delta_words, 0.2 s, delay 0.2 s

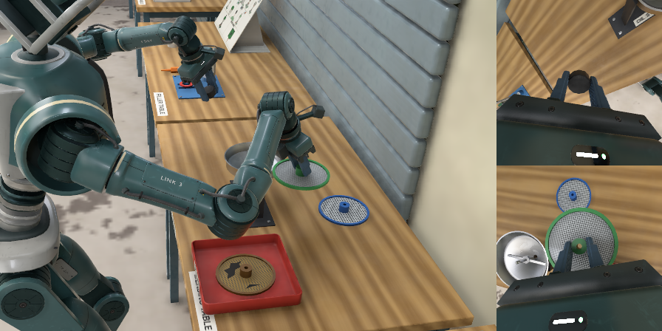R 171 738 1232, 37 89 27, 58 1 -81, 26. L -71 705 1569, 35 91 21, -52 38 -77, 37. Base. Camera 941, 3 52 86, 100 -6 0

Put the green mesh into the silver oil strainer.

R left 63 up 11 away 77 ccw 10 close 26 L right 0 close 10
